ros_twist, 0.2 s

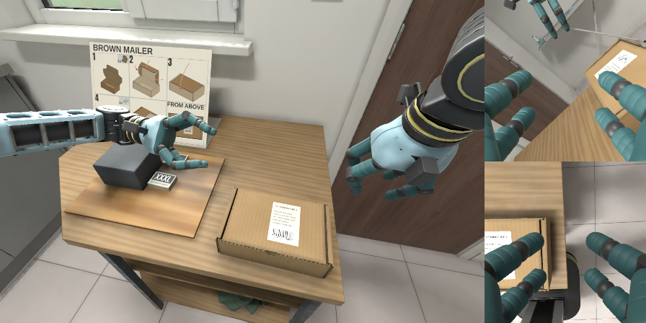R 408 -148 196, 27 -1 -96, -4 -100 0, 34, tips 19 -25 131, 19 25 131, -19 25 131, -19 -26 131. L 455 165 180, -12 -99 -5, -68 12 -72, 54, tips 19 35 131, 19 -35 131, -19 -35 131, -19 36 131. Base. Head 11 43. Camera 134 17 459, 72 15 -68, 20 -98 0

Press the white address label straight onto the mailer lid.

right_twist: {linear: {x: 0.002, y: -0.002, z: 0.000}, angular: {x: 0.00, y: 0.00, z: 0.00}}
right_gripper: {position: 0.034}
right_thumb: {thumb_x: 0.000, thumb_y: 0.000, thumb_z: 0.000}
right_index: {index_x: 0.000, index_y: 0.000, index_z: 0.000}
right_middle: {middle_x: 0.000, middle_y: 0.000, middle_z: 0.000}
right_ring: {ring_x: 0.000, ring_y: 0.000, ring_z: 0.000}
left_twist: {linear: {x: -0.004, y: -0.003, z: 0.004}, angular: {x: 0.00, y: 0.00, z: 0.00}}
left_gripper: {position: 0.054}
left_thumb: {thumb_x: 0.000, thumb_y: 0.000, thumb_z: 0.000}
left_index: {index_x: 0.000, index_y: 0.000, index_z: 0.000}
left_middle: {middle_x: 0.000, middle_y: 0.000, middle_z: 0.000}
left_ring: {ring_x: 0.000, ring_y: 0.000, ring_z: 0.000}
cmd_vel: {linear: {x: 0.000, y: 0.000}, angular: {z: 0.00}}
head: {pan: 0.00, tilt: 0.00}
